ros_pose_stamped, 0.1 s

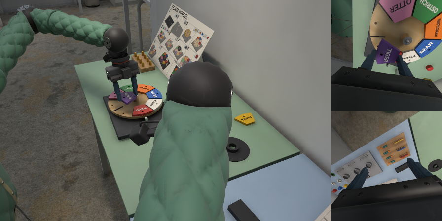R 598 -266 287, 0 0 -100, 11 99 0, 110. L 564 341 109, 7 -19 -98, 96 29 1, 56. Base. Camera 474 -559 706, 20 77 -60, 97 -26 -1
right_pose: {position: {x: 0.5977, y: -0.2658, z: 0.2872}, orientation: {x: -0.055, y: -0.998, z: 0.000, w: 0.001}}
right_gripper: {position: 0.1100}
left_pose: {position: {x: 0.5644, y: 0.3414, z: 0.1092}, orientation: {x: 0.592, y: 0.799, z: -0.057, w: 0.087}}
left_gripper: {position: 0.0564}
base: {forward: 0.0000, left: 0.0000, turn_left: 0.000}

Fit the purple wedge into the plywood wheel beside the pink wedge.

right_pose: {position: {x: 0.5977, y: -0.2655, z: 0.2873}, orientation: {x: -0.055, y: -0.998, z: 0.000, w: 0.001}}
left_pose: {position: {x: 0.5258, y: 0.3740, z: 0.0987}, orientation: {x: 0.653, y: 0.751, z: -0.066, w: 0.076}}
left_gripper: {position: 0.0465}
base: {forward: 0.0001, left: 0.0000, turn_left: -0.001}
